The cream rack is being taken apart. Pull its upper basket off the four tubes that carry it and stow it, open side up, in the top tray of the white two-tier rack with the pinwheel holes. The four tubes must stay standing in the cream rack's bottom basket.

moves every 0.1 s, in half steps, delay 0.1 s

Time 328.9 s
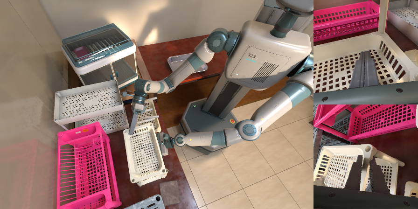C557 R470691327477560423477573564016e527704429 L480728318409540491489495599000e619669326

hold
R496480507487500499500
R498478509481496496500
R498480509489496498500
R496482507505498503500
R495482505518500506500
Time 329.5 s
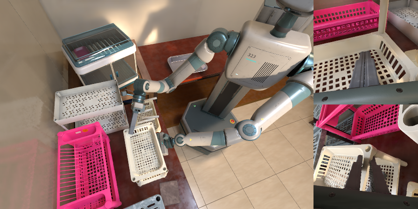C557 R470690327480556420477577559016e528705430 L480728318409540491489495599000e619669326

R495482505523500509500
R495482505510502506500
R495480505495502503500e504502501
R495478505479502499500e526518506
R496478507474502496500
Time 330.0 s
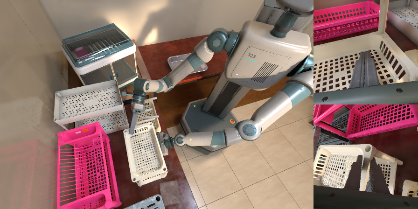C557 R470691328480562424476572565016e524703430 L480728318409540491489495599000e619669326

R495478505486502501500
R495482505503502505500
R495482503516502508500
R495482503523502509500
R495482503512500507500
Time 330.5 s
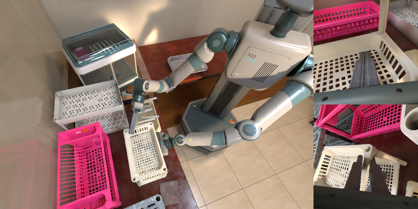C557 R470690328480558421477575562016e527704430 L480728318409540491489495599000e619668326

R495480503497500503500
R495480503488500503500
hold
hold
R495480503497502503500
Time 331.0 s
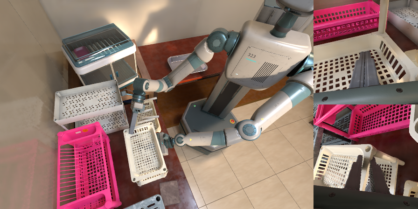C557 R470690328480560422476574563016e525703430 L480728318409540491489495599000e619668326

hold
hold
R498490499496506507500e516510496
R499496496494510512500e528518497
R501500494495510514500
R503500493494508512500
